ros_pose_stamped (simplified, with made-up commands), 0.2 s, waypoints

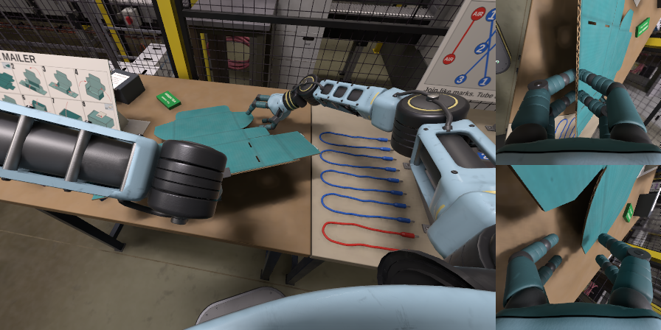R 677 -217 48, 45 58 -68, 42 53 73, 55, tips 19 -35 131, 19 35 131, -19 36 131, -19 -35 131. L 370 2 196, 54 -1 -84, 84 -1 54, 0, tips 18 5 129, 19 -7 130, -19 -8 129, -19 4 130. Base. Camera 124 -22 566, 56 -16 -81, -28 -96 0
right_pose: {position: {x: 0.6765, y: -0.2173, z: 0.0476}, orientation: {x: 0.298, y: 0.866, z: 0.380, w: 0.128}}
right_gripper: {position: 0.0546}
right_thumb: {thumb_x: 0.0186, thumb_y: -0.0354, thumb_z: 0.1309}
right_index: {index_x: 0.0186, index_y: 0.0355, index_z: 0.1309}
right_middle: {middle_x: -0.0186, middle_y: 0.0358, middle_z: 0.1313}
right_ring: {ring_x: -0.0186, ring_y: -0.0349, ring_z: 0.1307}
left_pose: {position: {x: 0.3702, y: 0.0019, z: 0.1960}, orientation: {x: 0.681, y: 0.675, z: 0.198, w: 0.202}}
left_gripper: {position: 0.0000}
left_thumb: {thumb_x: 0.0185, thumb_y: 0.0050, thumb_z: 0.1291}
left_index: {index_x: 0.0186, index_y: -0.0070, index_z: 0.1295}
left_middle: {middle_x: -0.0186, middle_y: -0.0080, middle_z: 0.1288}
left_ring: {ring_x: -0.0186, ring_y: 0.0041, ring_z: 0.1296}
base: {forward: 0.0000, left: 0.0000, turn_left: 0.000}

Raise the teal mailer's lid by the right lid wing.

right_pose: {position: {x: 0.6873, y: -0.1677, z: 0.0454}, orientation: {x: 0.299, y: 0.866, z: 0.379, w: 0.130}}
right_gripper: {position: 0.0547}
right_thumb: {thumb_x: 0.0186, thumb_y: -0.0352, thumb_z: 0.1309}
right_index: {index_x: 0.0186, index_y: 0.0360, index_z: 0.1309}
right_middle: {middle_x: -0.0186, middle_y: 0.0360, middle_z: 0.1313}
right_ring: {ring_x: -0.0186, ring_y: -0.0352, ring_z: 0.1308}
left_pose: {position: {x: 0.3704, y: 0.0023, z: 0.1961}, orientation: {x: 0.681, y: 0.675, z: 0.199, w: 0.202}}
left_gripper: {position: 0.0001}
left_thumb: {thumb_x: 0.0185, thumb_y: -0.0173, thumb_z: 0.1146}
left_index: {index_x: 0.0186, index_y: 0.0323, index_z: 0.0941}
left_middle: {middle_x: -0.0186, middle_y: 0.0299, middle_z: 0.0966}
left_ring: {ring_x: -0.0186, ring_y: -0.0306, ring_z: 0.1010}
base: {forward: 0.0001, left: 0.0001, turn_left: 0.000}
